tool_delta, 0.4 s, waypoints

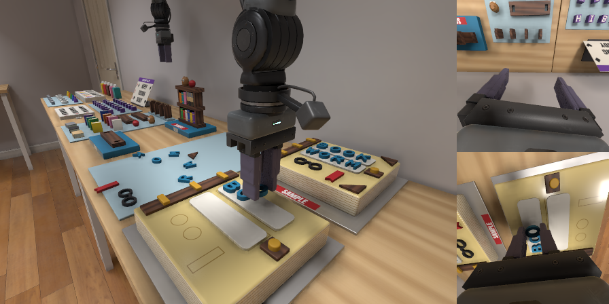R 48 193 320, 1 100 0, -77 0 -64, 30. L -307 20 1225, 0 100 0, -50 0 87, 94. Base. Camera 287, 0 39 92, 100 1 0

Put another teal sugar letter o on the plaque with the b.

R500500523500500502497 B500500500
